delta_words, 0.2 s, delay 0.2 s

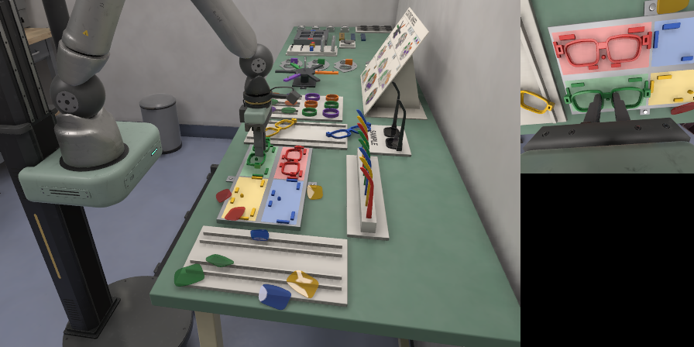R -13 476 915, 1 100 0, -19 0 -98, 22. Camera 522, -1 51 86, 100 3 0

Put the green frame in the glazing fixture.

R right 2 down 17 near 1 close 3
